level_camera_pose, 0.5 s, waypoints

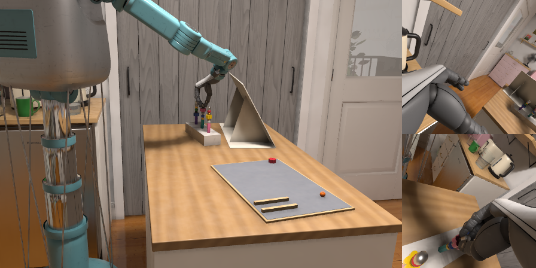R 16 308 1601, 1 100 -1, -82 1 57, 4, tips 14 37 123, 23 56 125, 6 56 124. L -676 164 1769, 85 37 -38, -36 -12 -93, 96, tips 15 12 123, 21 -106 124, 4 -106 125. Base. Camera 463, 0 27 96, 100 -2 0
R504577650501600499418501557004t500500500i500500500m500500500 L331541692585537462464488407096t500500500i500500500m500500500 B500500500

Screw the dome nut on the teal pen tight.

R503577650501600499494501600000t503510497i499494498m500496498
